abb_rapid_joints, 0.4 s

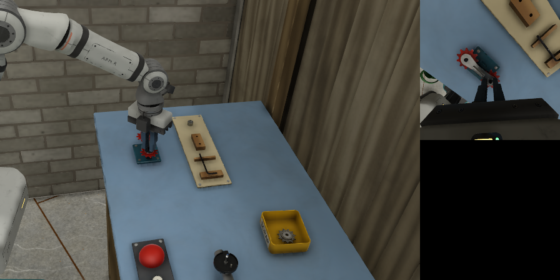R joints -21 18 105 0 56 139, 518 177 63, 0 1 -100, 88 -48 0, 12. Torso joints 358. Camera 529 -864 910, 12 78 -61, 99 -6 11
MoveAbsJ [-21.0,17.9,105.3,0.3,56.4,139.4], vmax, fine, tool0;
g_MoveTo 12.0;
Set_torso [358.2];

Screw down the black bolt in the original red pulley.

MoveAbsJ [-20.8,17.8,104.7,0.5,57.4,100.8], vmax, fine, tool0;
